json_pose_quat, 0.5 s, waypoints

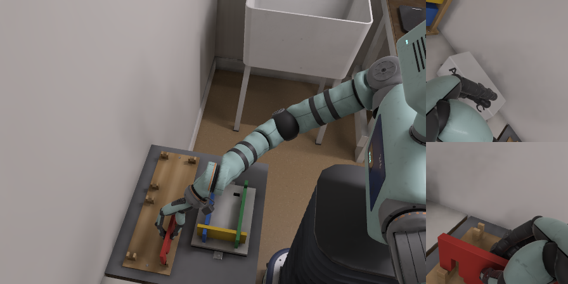R 551 154 63, -2 57 -82, 100 4 0, 5, tips 14 33 103, 18 51 104, 4 50 102. L 399 383 264, 65 -74 -15, -63 -64 44, 81, tips 13 10 103, 18 -89 104, 3 -89 105. Base. Camera 375 611 1032, 11 -63 -77, -98 -21 4
{"right": {"position": [0.551, 0.154, 0.063], "rotation": [0.213, -0.662, -0.688, -0.206], "gripper": 0.005, "thumb": [0.014, 0.033, 0.103], "index": [0.018, 0.051, 0.104], "middle": [0.004, 0.050, 0.102]}, "left": {"position": [0.399, 0.383, 0.264], "rotation": [0.396, 0.743, -0.148, 0.519], "gripper": 0.081, "thumb": [0.013, 0.010, 0.103], "index": [0.018, -0.089, 0.104], "middle": [0.003, -0.089, 0.105]}, "base": [0.000, 0.000, 0.000]}

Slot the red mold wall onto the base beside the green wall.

{"right": {"position": [0.551, 0.153, 0.082], "rotation": [0.215, -0.666, -0.685, -0.204], "gripper": 0.000, "thumb": [0.015, 0.046, 0.097], "index": [0.018, 0.045, 0.102], "middle": [0.004, 0.043, 0.098]}}
